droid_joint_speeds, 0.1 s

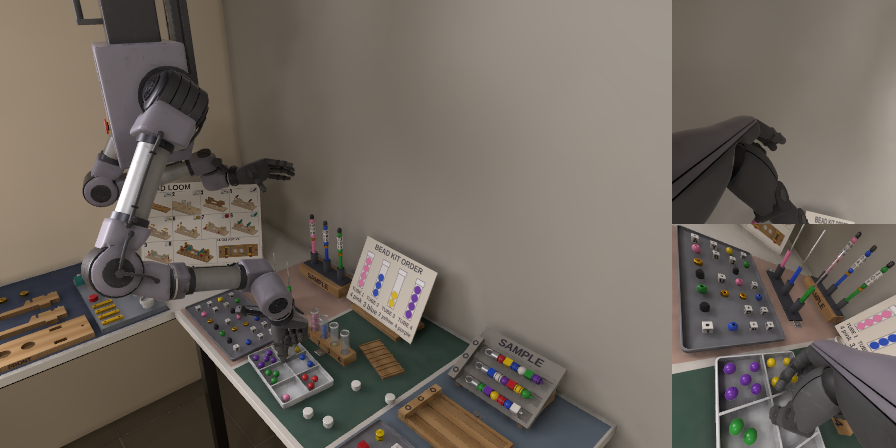R joints -39 21 114 35 -55 -51, 187 -314 794, -10 -18 -98, 62 76 -20, 9, tips 15 29 124, 22 63 125, 5 43 74, -11 40 66, -27 38 60. L joints -37 6 140 77 -29 -4, 344 108 1104, 40 -89 -22, -88 -30 -37, 96, tips 15 12 123, 26 -105 124, 5 -106 125, -16 -106 121, -40 -102 103. Torso joints 585. Base. Camera -98 -1221 1560, 39 82 -41, 90 -44 -3

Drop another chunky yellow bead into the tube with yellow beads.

[0.01, -0.06, 0.03, -0.05, -0.05, 0.00, 0.90, 0.000, 0.000, 0.000, 0.000, 0.000, 0.000, 0.000, 0.000, 0.000, 0.000, 0.000, 0.000, 0.000, 0.000, 0.000, 0.00, 0.01, 0.00, 0.00, 0.00, 0.00, 0.00, 0.000, 0.000, 0.000, 0.000, 0.000, 0.000, 0.000, 0.000, 0.000, 0.000, 0.000, 0.000, 0.000, 0.000, 0.000, 0.000, 0.000, 0.000, 0.00]
